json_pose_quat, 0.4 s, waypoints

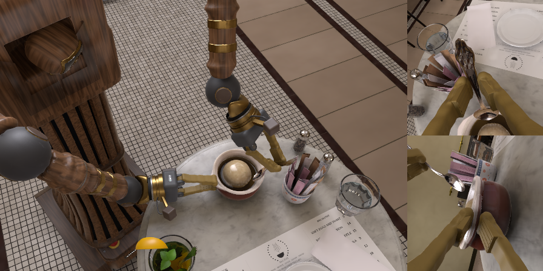R 504 160 64, 54 84 -6, -3 -5 -100, 7. L 604 257 185, 71 19 -68, 26 -97 1, 9. Camera 788 -149 863, -42 40 -82, 66 75 3
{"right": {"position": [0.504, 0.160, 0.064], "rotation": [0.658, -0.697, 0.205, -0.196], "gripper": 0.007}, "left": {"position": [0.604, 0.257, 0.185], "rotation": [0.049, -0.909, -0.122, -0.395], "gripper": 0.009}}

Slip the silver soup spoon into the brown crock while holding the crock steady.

{"right": {"position": [0.504, 0.160, 0.065], "rotation": [0.659, -0.696, 0.205, -0.196], "gripper": 0.000}, "left": {"position": [0.596, 0.256, 0.140], "rotation": [0.047, -0.917, -0.122, -0.378], "gripper": 0.000}}
